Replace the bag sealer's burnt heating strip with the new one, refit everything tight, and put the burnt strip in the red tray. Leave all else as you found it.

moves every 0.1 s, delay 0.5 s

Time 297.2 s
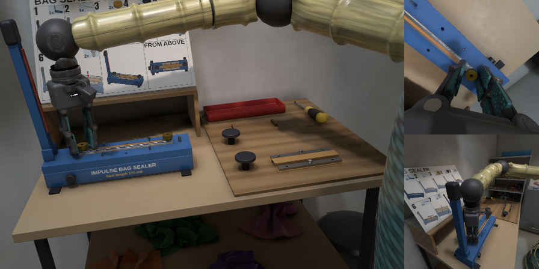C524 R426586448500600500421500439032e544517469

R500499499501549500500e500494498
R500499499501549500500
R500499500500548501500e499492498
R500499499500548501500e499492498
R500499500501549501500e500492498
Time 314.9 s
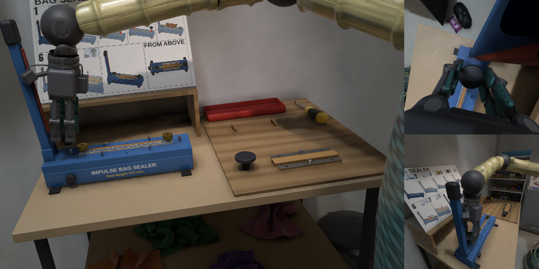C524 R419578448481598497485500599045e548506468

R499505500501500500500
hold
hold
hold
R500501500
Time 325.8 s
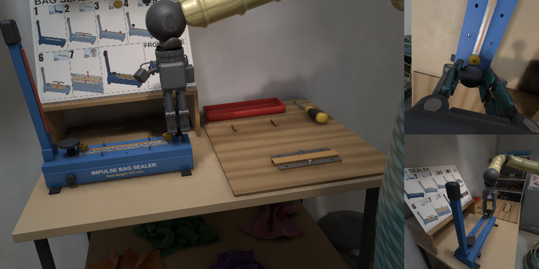C524 R482581457500600500485500599045e597499485

R500502500
R500502501
hold
R499502501e499504501
hold
R499501500
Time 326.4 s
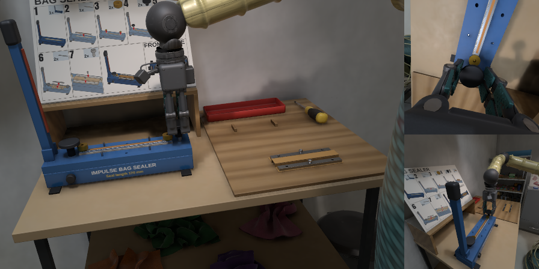C524 R482581457500600500485500599045e597499485

R499502499
R499502498
R500502498
hold
R501502499
R502502499
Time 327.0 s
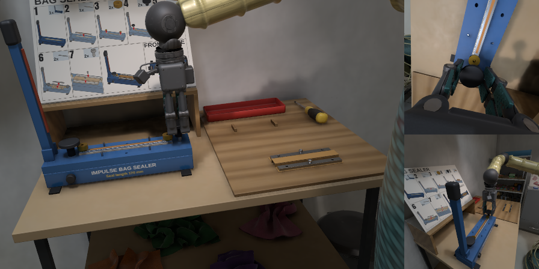C524 R482581457500600499485501599045e596500485

hold
R502502500
R500500501
R500499502
R499499502
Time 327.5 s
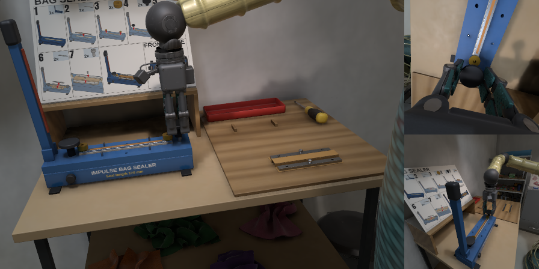C524 R482581457500600500485500599045e597499485

hold
R498499502
R498500501
R499501500
R499503500
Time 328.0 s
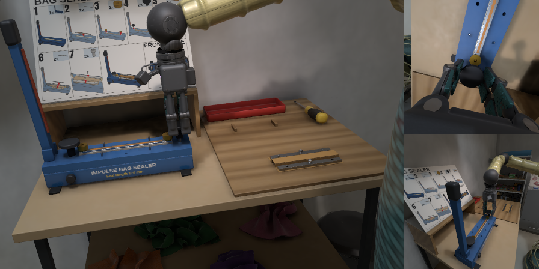C524 R483582457500600499485501599045e597500485

R499503501
R499502501
hold
hold
R499502501
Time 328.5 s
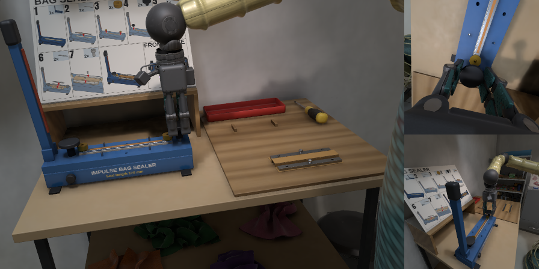C524 R482582457500600499485501599045e597500485

R499503501
R499505501
R499507501
R499509501e499507502
R499510501
R499512501
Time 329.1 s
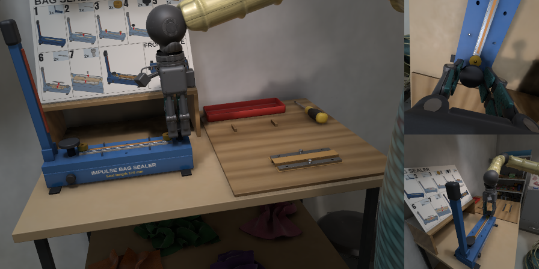C524 R482583457500600499485501599045e596500485

R499513501
hold
hold
R499510501
R499508501
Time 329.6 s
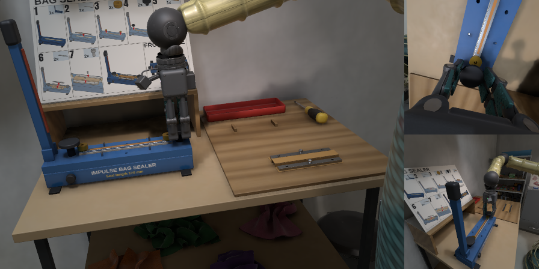C524 R482585457500600500485500599045e596501485

R499505501
R499501501
R499499501
R499497501
hold
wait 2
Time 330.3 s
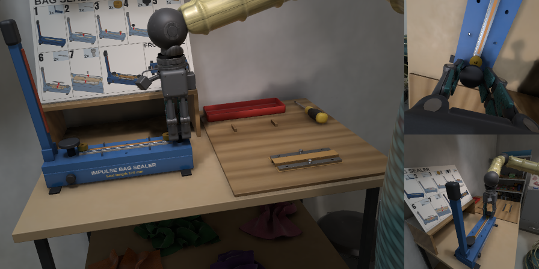C524 R483585457500600500485500599045e596501485

R498498501
R498499501500500499517
hold
R499500500
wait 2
R500496500
R501491500
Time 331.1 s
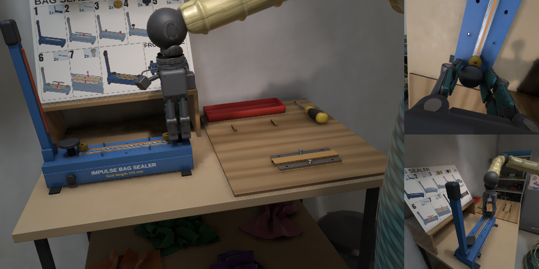C524 R482585457500600500485500599059e596501485

R504483498e508496500
R510477497
R522476494
R535479491e535492501
R546487489e546499503
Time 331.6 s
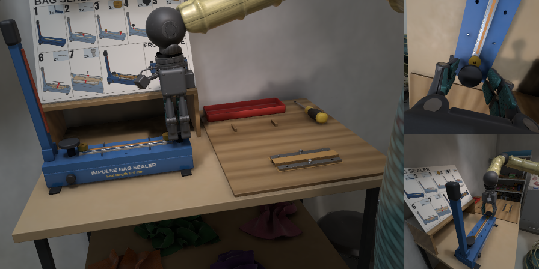C524 R482584457501600500485500599062e596500485

R552494488e550502502
R555499486e552506501
R556500485
R555505486500499500500
R553511488500499499474e550516497
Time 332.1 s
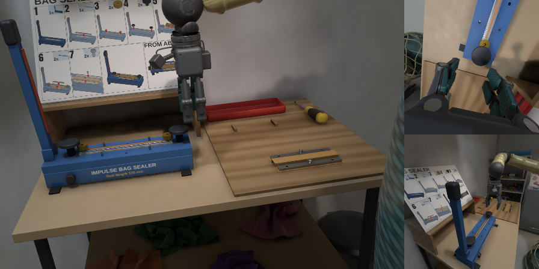C524 R495572454500600500485500599062e607496485

R548519489
R540524490499500499500
R529521492
R518514495
R508507497
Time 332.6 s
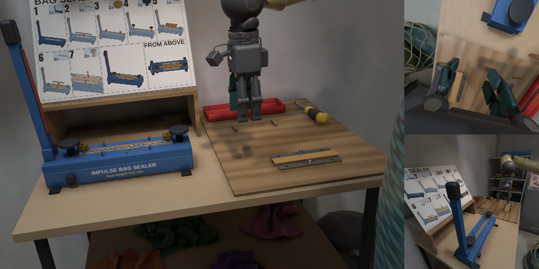C524 R525573447499600501484499599061e635499485

hold
hold
hold
R500505500500500500493
R500512500
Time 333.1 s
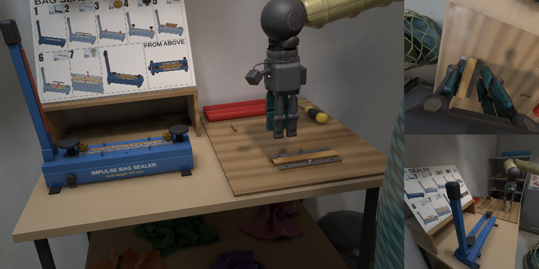C524 R542583443500600500484500599036e653508483

R500521500e498510503
R500527501e497513504
R500527501
R500523500
R501517499
R500511500
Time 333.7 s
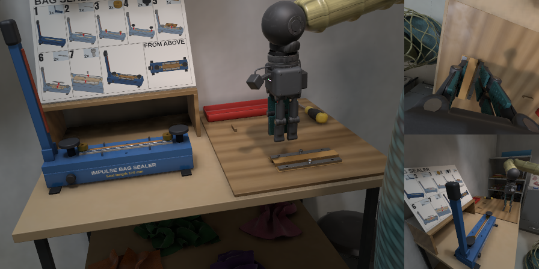C524 R542585443500600500484500599029e654509484

R500507500
R500505499
hold
hold
hold
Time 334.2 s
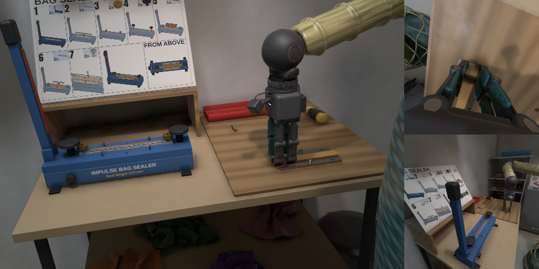C524 R542599444500600500484500599029e652514485

R500501500
R500500500501500499472
hold
R500500499500500500500
hold
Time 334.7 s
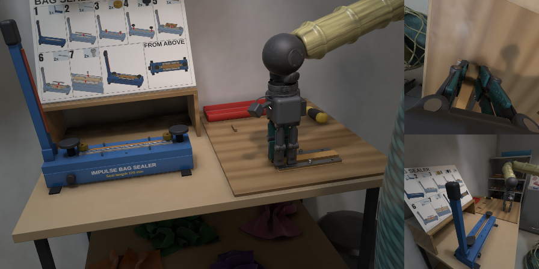C524 R542600444500600500484500599028e651514485

hold
hold
hold
R500499500
R500497500
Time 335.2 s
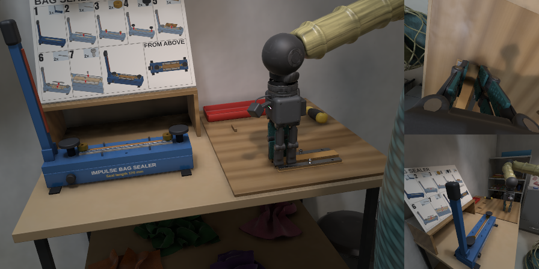C524 R542600444500600500484500599024e651514485

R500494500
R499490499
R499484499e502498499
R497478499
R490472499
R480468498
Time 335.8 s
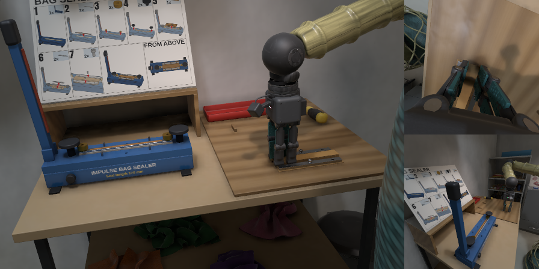C524 R542600444500600500484500599024e651514485

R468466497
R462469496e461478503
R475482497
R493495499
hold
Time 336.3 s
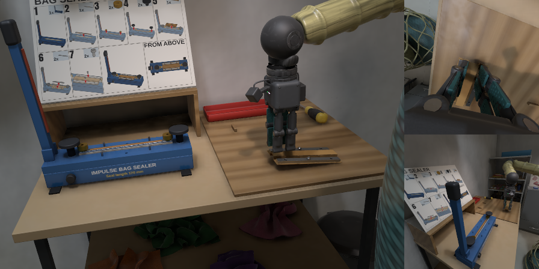C524 R540590444500600500484500599024e651510485

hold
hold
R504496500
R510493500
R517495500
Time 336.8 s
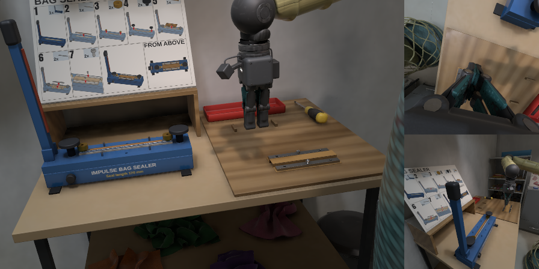C524 R527577442501600500484500599000e638502485

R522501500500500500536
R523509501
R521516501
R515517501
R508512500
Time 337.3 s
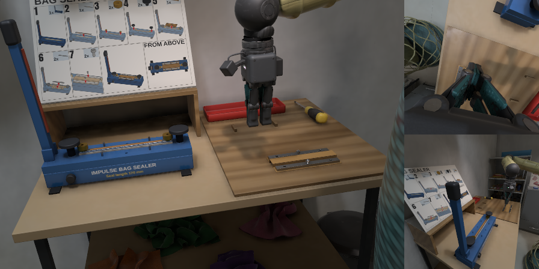C524 R529576443500600500484500599000e641502485

R504506499
hold
hold
R499500500
hold
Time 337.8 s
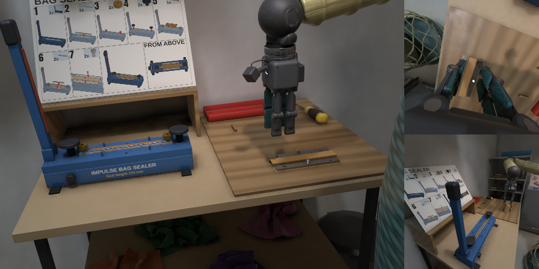C524 R540581443500600500484500599036e653507483

hold
R499505500500500500492e500506502
R499512500
R498521500
R497526500
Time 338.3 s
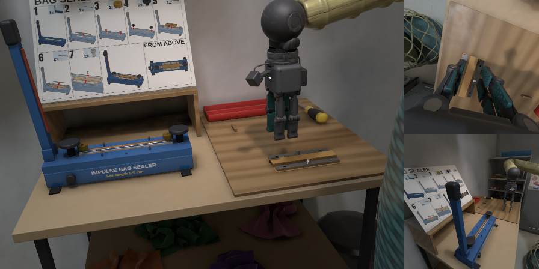C524 R541583443500600500484500599036e654508483

R498527500
R499523500
R499517500
R499511499e498507502
R500507499
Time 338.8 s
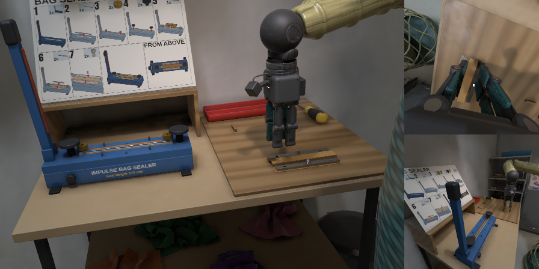C524 R541590444500600500484500599028e652510484

R500505500
R500503500
hold
hold
hold
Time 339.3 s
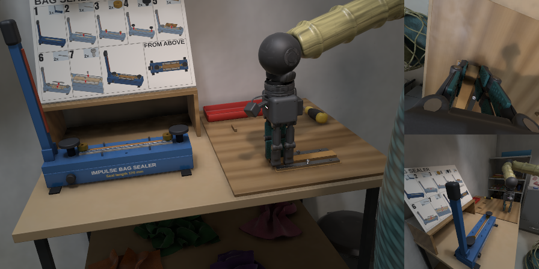C524 R540600444500600500484500599028e649514486

R500501500
R500500500501501500472
hold
hold
hold
hold
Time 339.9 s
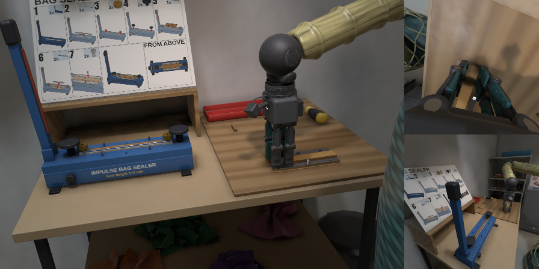C524 R540600444500600499484501599028e649515486

hold
R500499500
R500498500
R500495499
R499490499
R499484499
R498478499
R491472499
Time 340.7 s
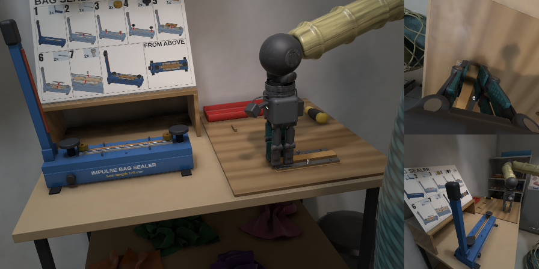C524 R540600444500600500485500599024e650514486

R481469498e482484501
R469466497e467480502
R460467496e459476502
R455473495e453476501
R452481495e451481501
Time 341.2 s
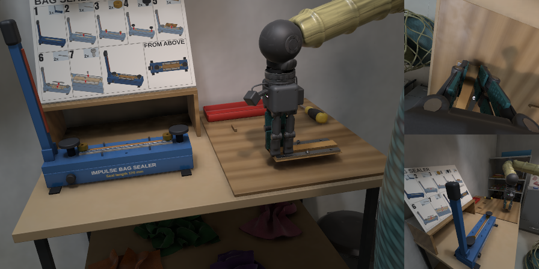C524 R540592443499600500485500599024e651511485

R451490496e449486500
R450497495e449490499
R450500495e449493497
R450501495e450495495
R449501495e450497494
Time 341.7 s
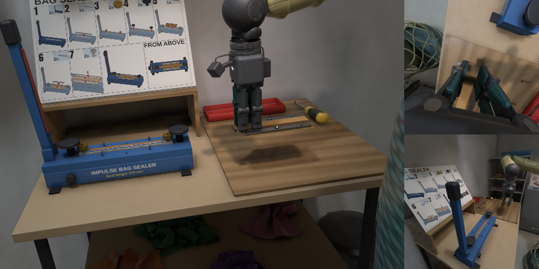C524 R520575441500600500485500599024e633500486

R449501495e451498492
R450500495e453499491
R450500495e454501489
R450501496e455502488
R450501496e455503486
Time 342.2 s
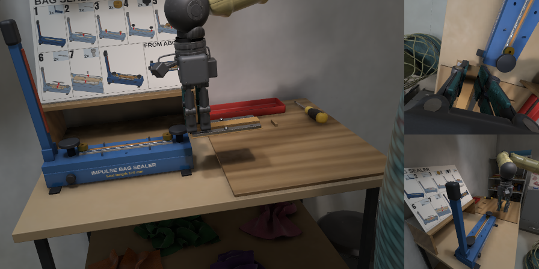C524 R492574439501600500485500599024e604494484

R452501496e458505486
R456500496
R468500498
R480500499
R491500500
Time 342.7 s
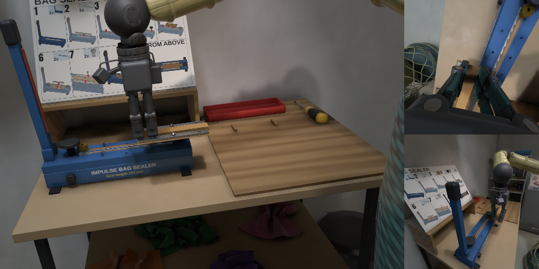C524 R464574436501600500485500599024e577494478

hold
hold
hold
hold
hold
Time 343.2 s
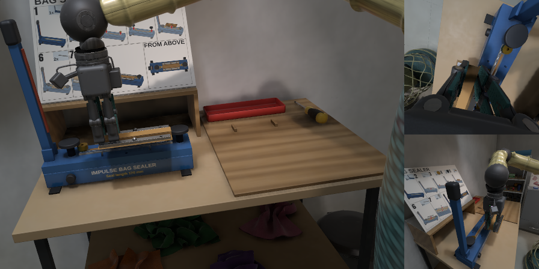C524 R446574434500600500485500599024e559495471

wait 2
R498500505
R494501511e498505501
R488502519500501500500e494508500
R484504526e492509499
R484506527e491510499
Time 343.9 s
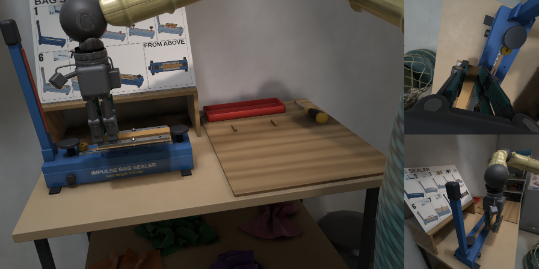C524 R446575434500600500485500599024e558495471

R486509524e491510499
R490511516e493509499
R495513508
R498512502
R500510500
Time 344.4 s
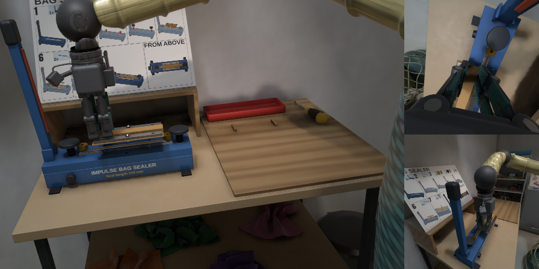C524 R440576444500600500486500599024e556498471

R500509500
R500507500
R500505500
hold
R500501499
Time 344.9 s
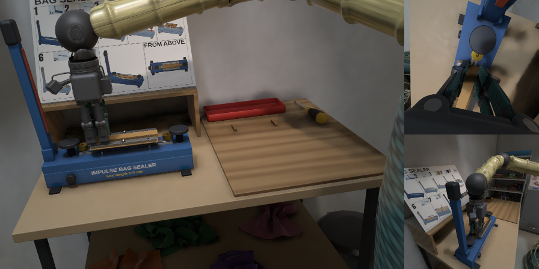C524 R436582450499600500485500599024e553503470

R500500499
hold
hold
hold
hold
